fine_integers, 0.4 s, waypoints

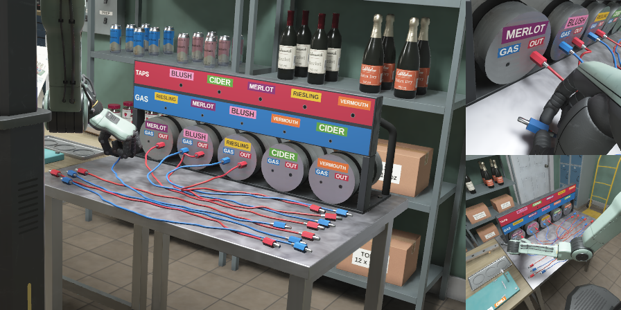R 594 294 23, 27 12 -96, 41 -91 0, 2, tips 22 39 129, 25 68 132, 8 53 83, -13 49 74. Base. Camera -859 -987 558, 82 51 -25, 54 -84 7
59412,29369,2335,-29745,-6457,-4488,182,2216,3932,12921,2485,6773,13181,836,5275,8318,-1330,4948,7414,0,0,0

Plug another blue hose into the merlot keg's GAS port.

59900,29076,3061,-30119,-4802,-4965,0,2346,4842,12519,2629,5824,12631,837,5289,7844,-1330,5064,7005,6,0,-2
